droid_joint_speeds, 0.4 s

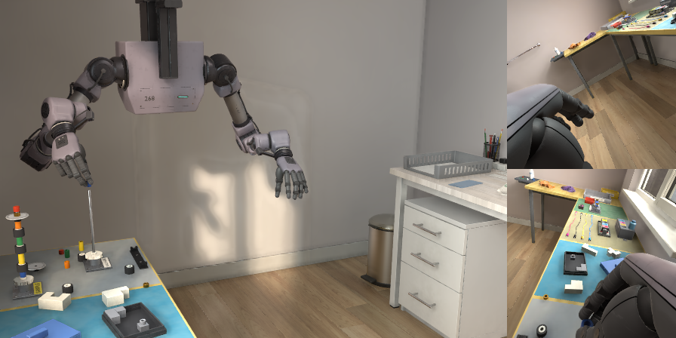R joints 10 41 124 40 -83 49, 510 -356 1011, 11 36 -92, 96 -30 0, 7, tips 15 34 125, 21 56 127, 5 56 125, -12 41 61, -27 38 55. L joints -23 28 130 20 -53 19, 402 307 862, 21 -17 -96, -97 4 -22, 96, tips 15 12 123, 26 -105 124, 5 -106 125, -16 -106 122, -40 -102 103. Torso joints 525. Base. Camera 2037 -574 1379, -88 41 -22, 42 91 0

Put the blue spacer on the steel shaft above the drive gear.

[-0.08, 0.04, -0.07, 0.09, 0.16, 0.02, 1.00, 0.000, 0.000, 0.000, 0.000, -0.004, 0.000, 0.000, 0.000, 0.000, 0.000, 0.000, 0.000, 0.000, 0.000, 0.000, 0.00, 0.00, 0.00, 0.00, 0.00, 0.00, 0.00, 0.000, 0.000, 0.000, 0.000, 0.000, 0.000, 0.000, 0.000, 0.000, 0.000, 0.000, 0.000, 0.000, 0.000, 0.000, 0.000, 0.000, 0.000, 0.000]
